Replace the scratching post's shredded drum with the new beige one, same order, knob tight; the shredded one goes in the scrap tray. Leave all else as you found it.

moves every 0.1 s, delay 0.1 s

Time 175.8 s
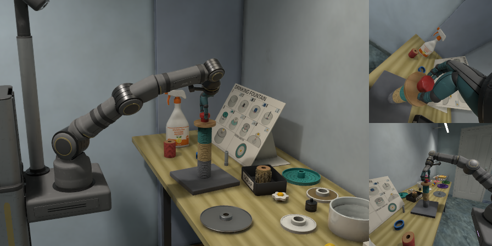C517 R519611657501600500488500599044t513511605i518567606m503567606e453585610

R500499500500518500500t500502500i500499500m500499500
R500498499500535500500t500505499i500497499m500500499
R500499499500551500500t501512497i499493498m500498498
R500499499500562500500t502516496i499490498m500495498
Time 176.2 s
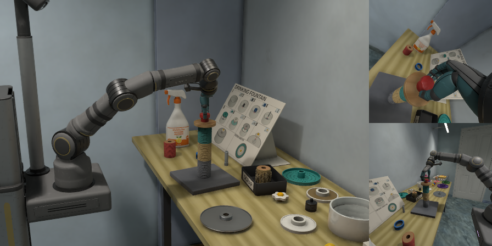C517 R519611657500600500509500600035t512516605i518563606m503563605e448581607

R499500499500567500500
R500500499500569500500t502516497i500488498m500494499
R500500499501569500500
R500499499501569499500
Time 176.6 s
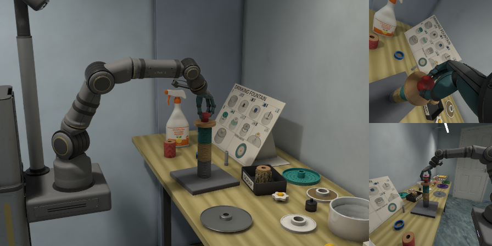C517 R519612657499600499571501570032t512518604i518563605m503562605e431567609

R500499499501569499500t502515496
R500499499500569499500
R500499499500569499500
R501499499499570499500
